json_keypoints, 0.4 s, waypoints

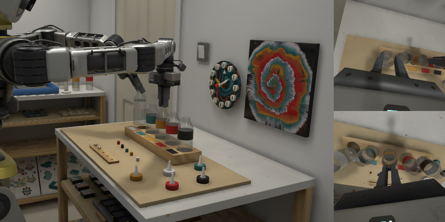R 579 -92 177, 0 1 -100, 23 -97 -1, 10. L 589 68 208, 52 -12 -85, -23 -97 0, 29. Base. Camera -306 -1143 448, 64 74 -21, 76 -65 3
{"right": {"points": [579.6, -93.2, 297.4, 575.6, -77.7, 177.5, 582.6, -107.2, 177.3]}, "left": {"points": [527.4, 82.9, 309.8, 583.9, 44.5, 208.1, 595.0, 92.2, 208.0]}, "base": [0.0, 0.0, 0.000]}

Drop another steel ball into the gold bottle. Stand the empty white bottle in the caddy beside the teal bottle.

{"right": {"points": [579.4, -92.9, 297.1, 575.7, -78.8, 177.2, 582.1, -105.5, 177.1]}, "left": {"points": [544.2, 79.2, 289.1, 601.5, 42.5, 187.7, 611.7, 86.4, 187.6]}}
